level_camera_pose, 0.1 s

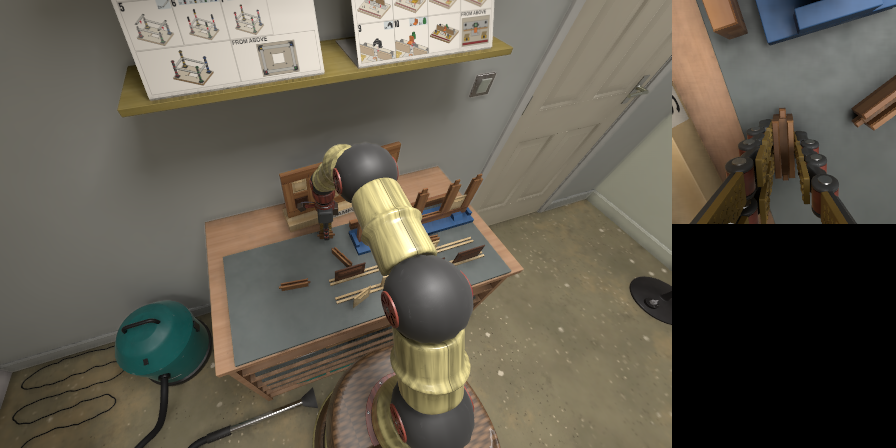R -35 908 656, 1 100 0, 9 0 -100, 18. Camera 945, 0 79 61, 100 0 0
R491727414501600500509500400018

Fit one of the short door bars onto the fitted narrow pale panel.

R491727414501600500509500400009
